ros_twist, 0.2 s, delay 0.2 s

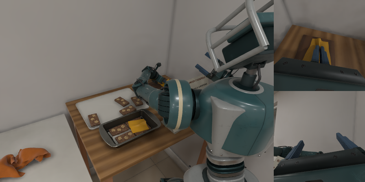R 415 4 322, 45 77 46, 75 -60 28, 110. L 706 138 29, 42 -69 -59, -86 -52 -1, 5. Base. Camera -475 356 678, 85 0 -53, 1 -100 2

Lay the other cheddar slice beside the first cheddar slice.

right_twist: {linear: {x: 0.000, y: 0.000, z: 0.000}, angular: {x: 0.00, y: 0.00, z: 0.00}}
right_gripper: {position: 0.110}
left_twist: {linear: {x: -0.027, y: 0.009, z: 0.160}, angular: {x: 0.00, y: 0.00, z: 0.00}}
left_gripper: {position: 0.004}
cmd_vel: {linear: {x: 0.000, y: 0.000}, angular: {z: 0.00}}
